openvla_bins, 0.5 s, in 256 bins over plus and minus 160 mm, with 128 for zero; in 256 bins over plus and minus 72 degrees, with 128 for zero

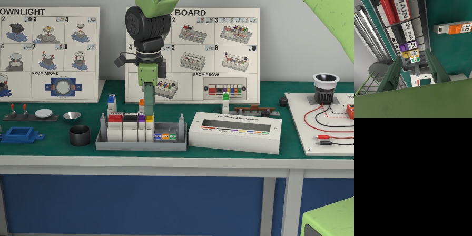R -73 -25 1584, 0 90 43, 3 -43 90, 55. Base. Camera 744, 0 -90 -43

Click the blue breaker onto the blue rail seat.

75 81 175 128 127 127 136 128 128 128
